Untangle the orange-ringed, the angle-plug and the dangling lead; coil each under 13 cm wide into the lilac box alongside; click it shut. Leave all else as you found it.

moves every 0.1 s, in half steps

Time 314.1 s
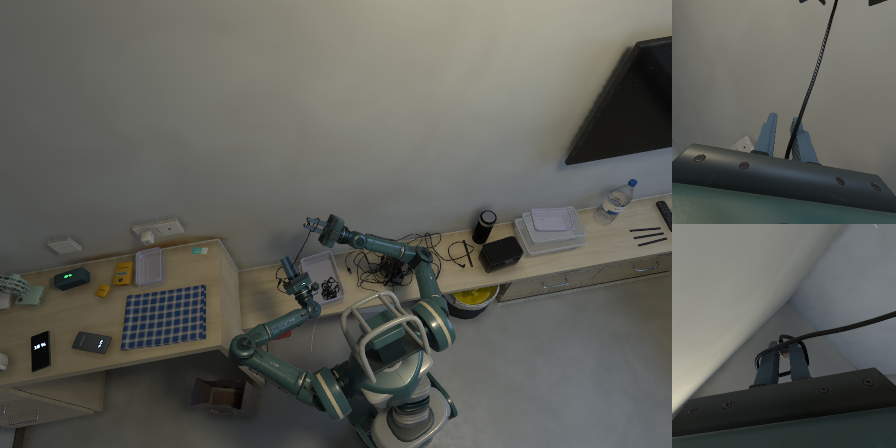C560 R447842452419442508451560436014e557911445 L423877432457454577541566563020e394872346

R475592611492548455500 L494500492500484500500
R482614601495546445500 L494500492500484500500
R487628587496540439500e525370498 L494502492500486502500
R499614564499528446500e515366487
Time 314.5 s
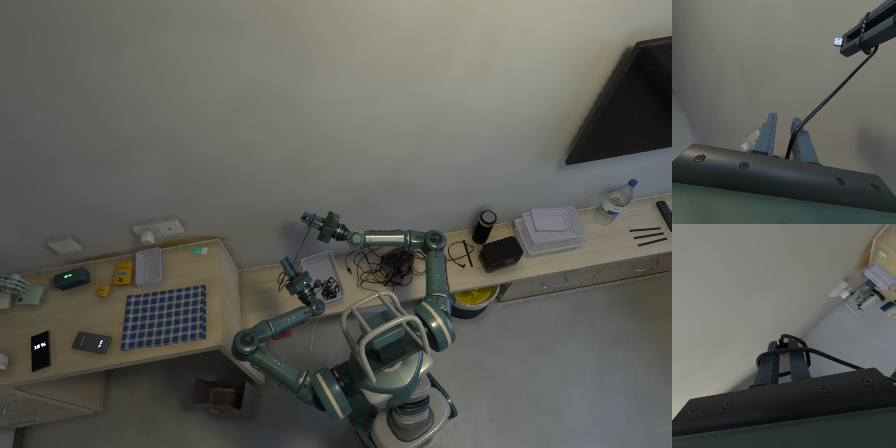C560 R441864470410474535458574447014e565886448 L422877431448454572534566567021e396873349

R506592543501516455500e499366477 L495500495502496500500
R509578531499510461500e486366466
R512586528500510459500e468370455 L497498495502498500497
R521612515501504447500e452380445 L498498493500500500508
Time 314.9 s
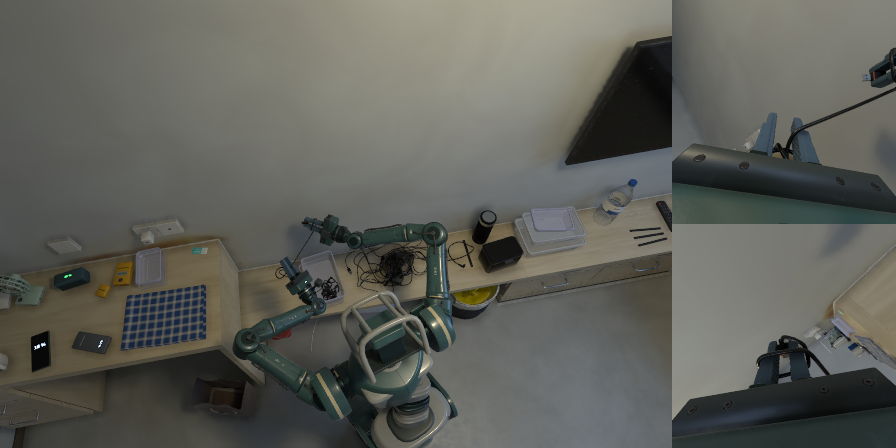C560 R441883474409501542478583449014e562860442 L422877431447453571532566568020e397873351

R527630507501498436500e443400445 L498498493500504498490
R530592513501498455500e463444464 L494494490502504499497
R523548522e488484489
R520522527504500493500e507508506
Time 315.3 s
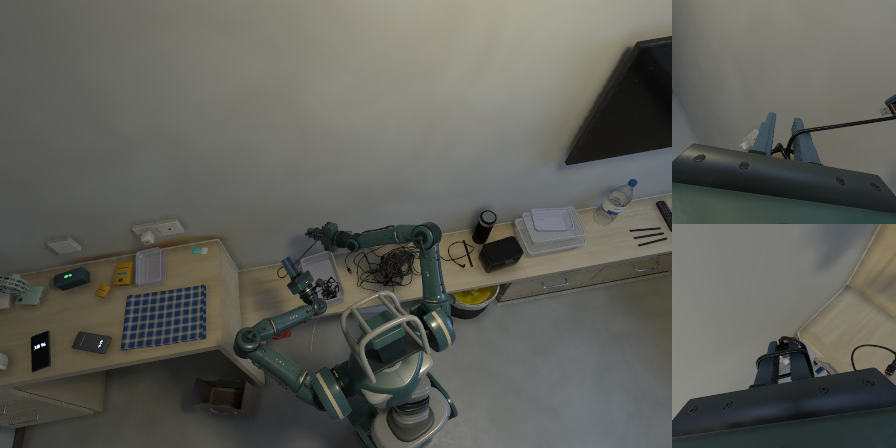C560 R442899471413528540503585447014e552844433 L424879433448455573533568566023e397874352

R518516527e513516513
R518516527505500497500e515518514
Re515520516
hold
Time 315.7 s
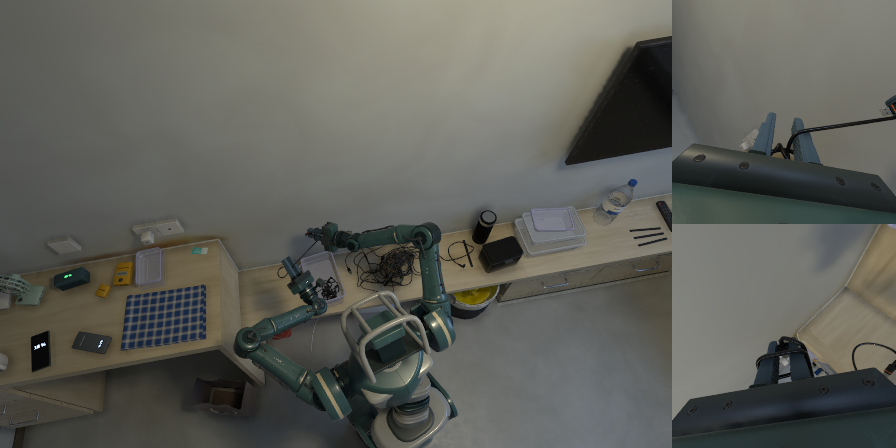C560 R442899471413529540504585447014e552844432 L424879433448455573533568566023e397874352

L485482484506498499507
L485482484
L485482484504500499500
R517514525 L486482482
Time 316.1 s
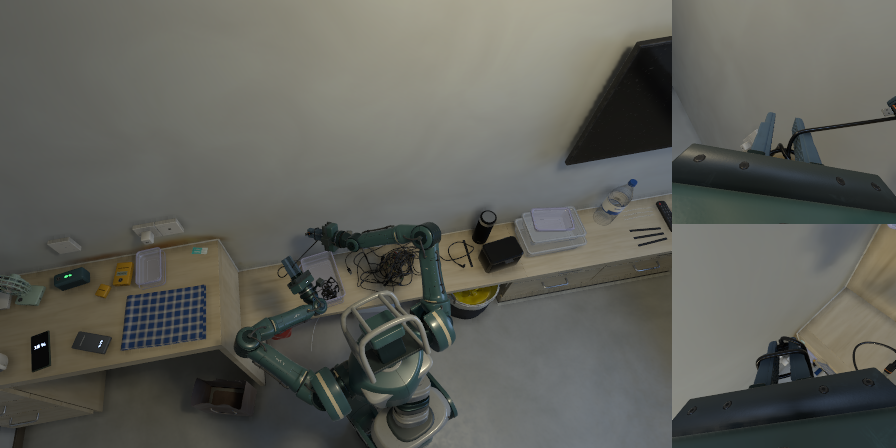C560 R442899471413529540504585447014e552844432 L424879433448454572533568566025e397874352

hold
hold
hold
L500500500500500500500
